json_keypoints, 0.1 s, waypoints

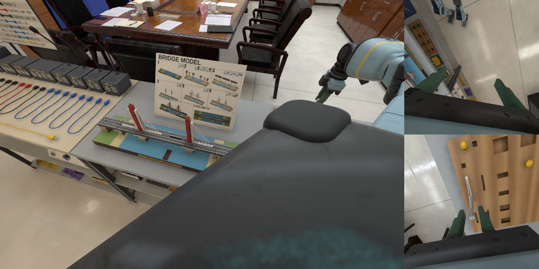R 246 -826 931, 1 0 -100, -54 84 0, 30. L 358 303 1181, 0 0 -100, 0 100 0, 110. Base. Head -38 51. Camera 123 -47 1393, 50 -39 -78, -61 -79 0
{"right": {"points": [245.0, -826.6, 1050.7, 259.2, -847.5, 930.8, 232.1, -805.3, 930.7]}, "left": {"points": [358.0, 303.1, 1300.9, 357.9, 368.4, 1181.1, 358.2, 238.4, 1180.8]}, "base": [0.0, 0.0, 0.000], "head": [-0.661, 0.891]}

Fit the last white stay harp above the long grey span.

{"right": {"points": [245.5, -825.5, 1034.3, 259.4, -847.2, 914.5, 232.0, -805.4, 914.2]}, "left": {"points": [358.1, 303.8, 1301.3, 357.9, 368.7, 1181.2, 358.1, 238.7, 1181.4]}, "base": [0.2, 0.4, 0.000], "head": [-0.652, 0.891]}
